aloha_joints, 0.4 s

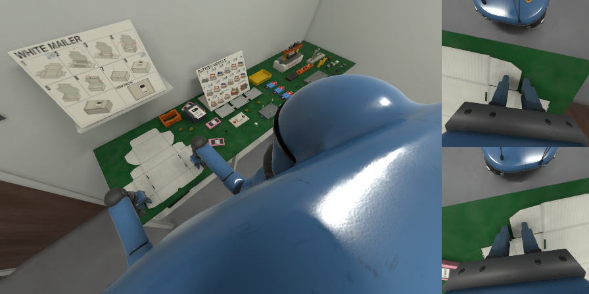R joints -3 1 96 6 -97 3, 442 -175 23, 0 10 -99, 0 99 10, 28. L joints -2 1 96 6 -97 3, 443 176 24, 0 -11 -99, 0 99 -11, 29. Torso joints 722. Base. Camera 82 -43 852, 39 -32 -86, -63 -77 0
[-0.043, 0.019, 1.673, 0.108, -1.690, 0.055, 0.31, -0.047, 0.017, 1.674, 0.106, -1.690, 0.059, 0.29, 0.722, 0.000, 0.000, 0.000]

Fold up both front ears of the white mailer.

[-0.062, 0.024, 1.627, 0.102, -1.646, 0.064, 0.31, -0.064, 0.018, 1.630, 0.103, -1.639, 0.077, 0.29, 0.722, 0.000, 0.000, 0.000]
